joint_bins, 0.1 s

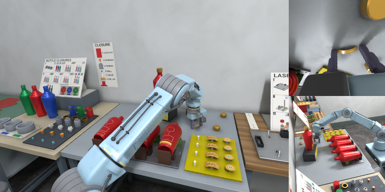R joints 33 57 26 64 -46 76 -74, 670 -241 4, 0 -1 -100, 72 -70 0, 51. Torso joints 375. Base. Camera -189 -294 500, 88 33 -34, 32 -94 -8

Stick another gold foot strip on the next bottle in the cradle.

128 128 128 128 128 128 128 148 128 128 128 128
